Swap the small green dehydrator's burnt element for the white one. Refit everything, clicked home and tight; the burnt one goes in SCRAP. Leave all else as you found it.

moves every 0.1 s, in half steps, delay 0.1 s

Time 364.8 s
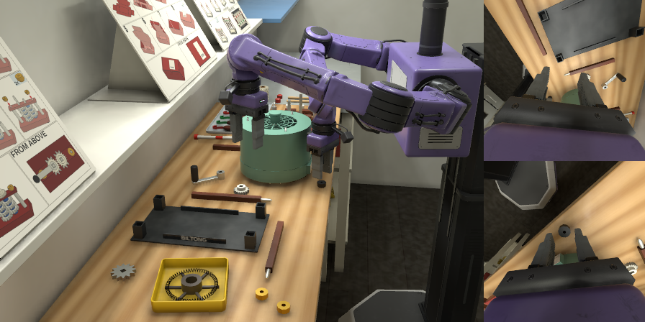C524 R552663590500600500433500425040e556585671 L499618543500600500425500567055e569582500

hold
R500500500
hold
R499500502
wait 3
R500516500
R500532500499498502500
R500542500
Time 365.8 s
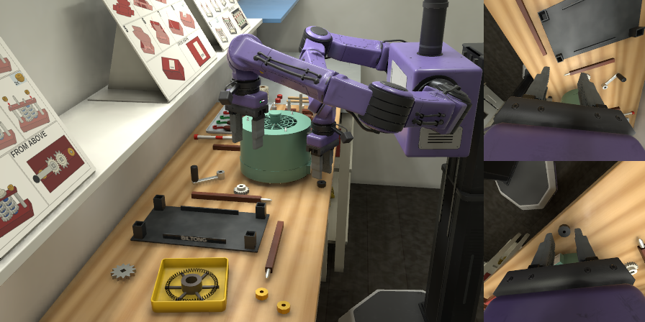C524 R552665590500600500433500426040e556586671 L499618543500600500425500567055e569582500

R500540500
R500528500
R500514500500500500460
hold
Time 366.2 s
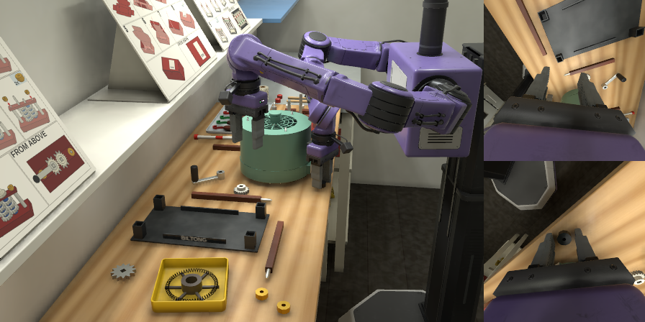C524 R552671590500600500434500425040e555589670 L499618543500600500425500567055e569582500

hold
hold
R500496500
R500470500500496500500
R500438500500490500500
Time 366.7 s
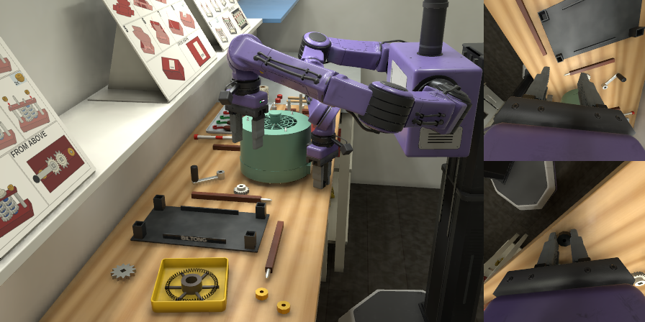C524 R552671590500600500434500425026e555588670 L499618543500600500425500567055e569582500

R495406496500472500500
R489388494500452500500
R475380498502440501500
R461382503503438499500
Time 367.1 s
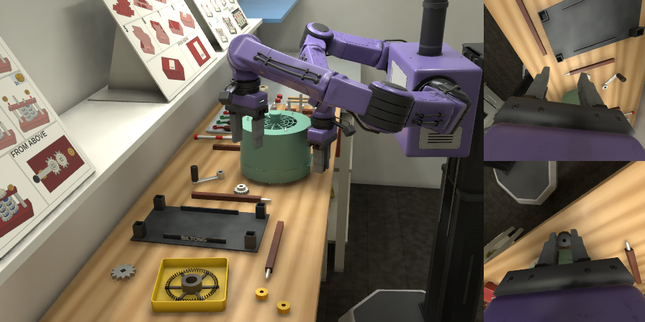C524 R551653590499600499452499412026e558577672 L499618543500600500425500567055e569582500

R448386509501438498500
R439394517500438500500
R430404531500438500500
R424418541502440501500
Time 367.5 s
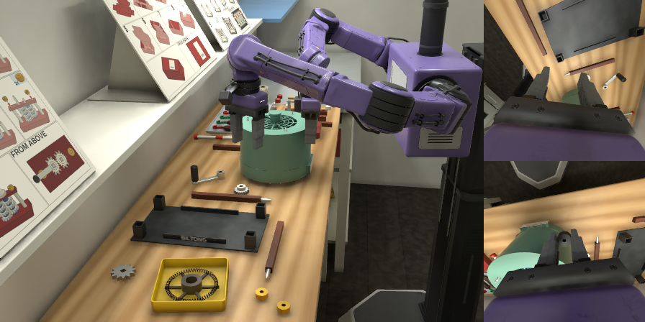C524 R540632592500600499491499400026e562568674 L499618543500600500425500567055e569582500

R428436543500446500500
R441454536500456500500
R462474523502474501500
hold
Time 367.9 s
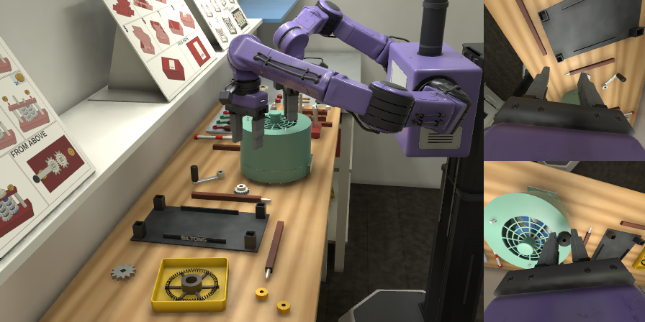C524 R528620599500600499524499403026e564565675 L499618543500600500425500567055e569582500

R497498501
hold
hold
R500518500
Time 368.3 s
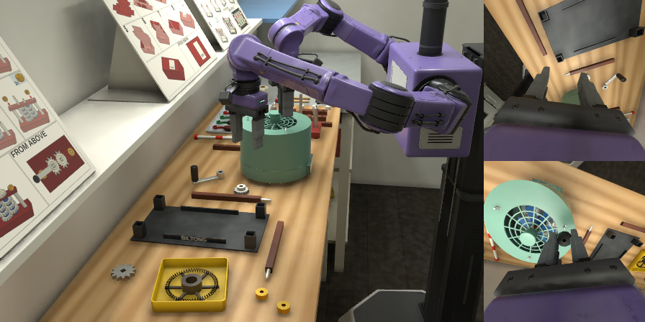C524 R527619600500600500526500403026e564565675 L499618543500600500425500567055e569582500

R500534500
R500544500
R501540498
R502536501
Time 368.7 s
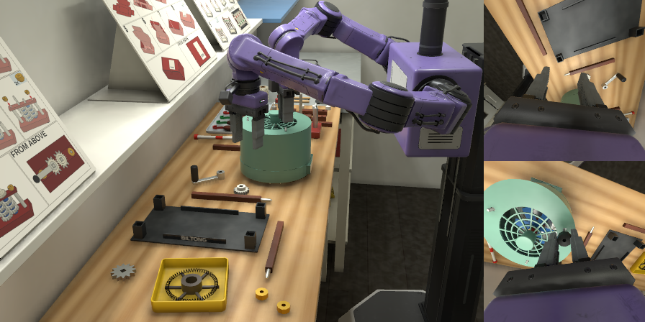C524 R527625600500600500526500403026e562568675 L499618543500600500425500567055e569582500

R502528501
R502518501
hold
hold
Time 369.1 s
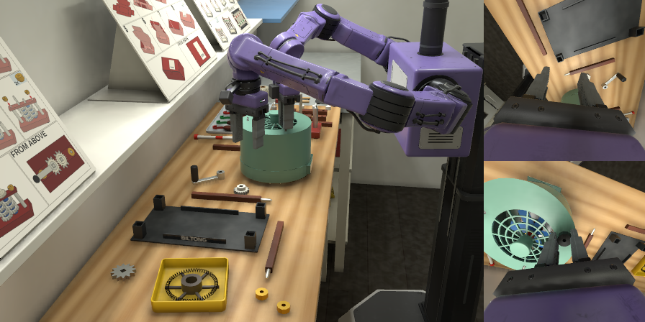C524 R527628600499600500526500403026e562569676 L499617543500600500425499567055e569582500

R500496500
R500476500
R500454500498500499500
R502442501
